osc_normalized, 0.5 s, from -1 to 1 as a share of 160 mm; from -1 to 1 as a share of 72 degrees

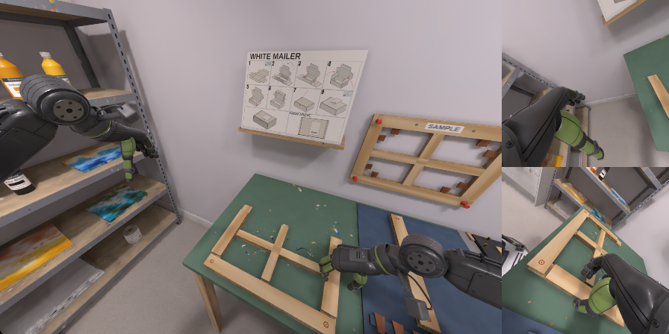R 348 -234 60, 0 0 -100, 42 91 0, 48, tips 15 15 125, 24 79 125, 7 78 125, -10 40 66, -21 39 59. L 502 330 338, 1 0 -100, -100 0 -1, 96, tips 15 12 123, 21 -106 124, 4 -106 125, -13 -107 122, -28 -104 102. Base. Camera 111 4 590, 84 4 -54, 5 -100 0

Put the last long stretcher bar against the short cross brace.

[0.167, -0.649, 0.007, 0.000, 0.000, 0.000, 0.00, 0.000, 0.000, 0.000, 0.000, 0.000, 0.000, 0.000, 0.000, 0.000, 0.000, 0.000, 0.000, 0.000, 0.000, 0.000, 0.000, -0.003, 0.001, 0.000, 0.000, 0.000, -1.00, 0.000, 0.000, 0.000, 0.000, 0.000, 0.000, 0.000, 0.000, 0.000, 0.000, 0.000, 0.000, 0.000, 0.000, 0.000, 0.000, 0.000, 0.000]
